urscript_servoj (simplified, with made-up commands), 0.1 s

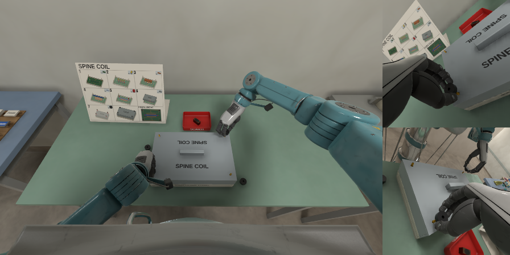R joints 68 20 -80 45 109 -83 -106, 484 -151 127, -1 0 -100, -55 83 0, 19, tips 15 28 124, 24 63 126, 6 62 125. L joints 0 26 -45 134 -15 -95 59, 308 145 127, 0 0 -100, -98 -19 0, 19, tips 16 -30 124, 24 -65 125, 6 -64 125. Torso joints 460. Base. Head 0 53. Camera 101 0 668, 60 0 -80, 0 -100 0
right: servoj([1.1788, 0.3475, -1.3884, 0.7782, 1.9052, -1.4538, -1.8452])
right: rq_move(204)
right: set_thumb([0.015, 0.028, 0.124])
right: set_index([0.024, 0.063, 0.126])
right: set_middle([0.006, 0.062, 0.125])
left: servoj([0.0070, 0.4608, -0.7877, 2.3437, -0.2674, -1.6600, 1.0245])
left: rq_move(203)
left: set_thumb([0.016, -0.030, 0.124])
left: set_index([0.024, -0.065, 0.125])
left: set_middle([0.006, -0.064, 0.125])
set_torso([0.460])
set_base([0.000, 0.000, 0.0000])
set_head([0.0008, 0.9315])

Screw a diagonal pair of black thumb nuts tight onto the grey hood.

right: servoj([1.1747, 0.3429, -1.3886, 0.7692, 1.9026, -1.4502, -1.8503])
right: rq_move(244)
right: set_thumb([0.016, 0.043, 0.121])
right: set_index([0.023, 0.056, 0.124])
right: set_middle([0.006, 0.055, 0.123])
left: servoj([0.0017, 0.4655, -0.7862, 2.3369, -0.2678, -1.6472, 1.0286])
left: rq_move(243)
left: set_thumb([0.016, -0.044, 0.120])
left: set_index([0.023, -0.058, 0.123])
left: set_middle([0.006, -0.057, 0.122])
